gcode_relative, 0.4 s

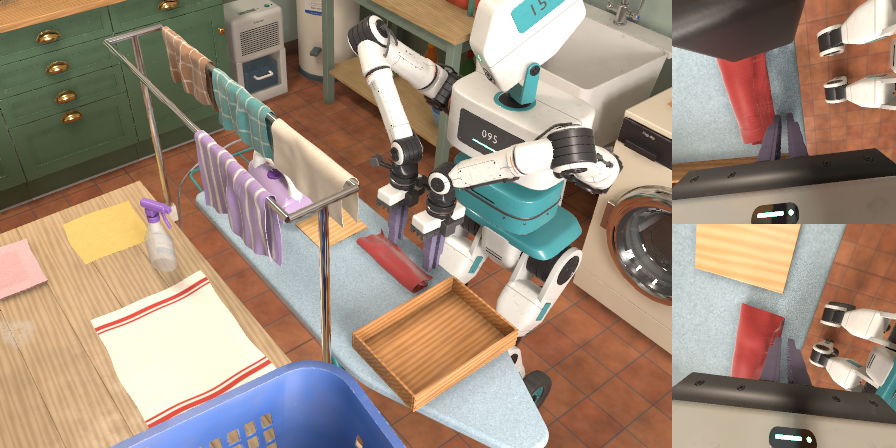R 374 -80 900, 6 -1 -100, -100 -5 -6, 11. L 382 53 900, 6 0 -100, -99 9 -6, 11. Base. Camera 1356 843 2102, -49 -58 -66, -76 65 -1

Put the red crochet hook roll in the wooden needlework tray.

T1 G91 G1 X-10.2 Y0.9 Z16.2 A0.3 B2.6 C0.0 S14.6
T2 G91 G1 X-9.7 Y0.6 Z16.6 A0.2 B2.7 C0.0 S15.8
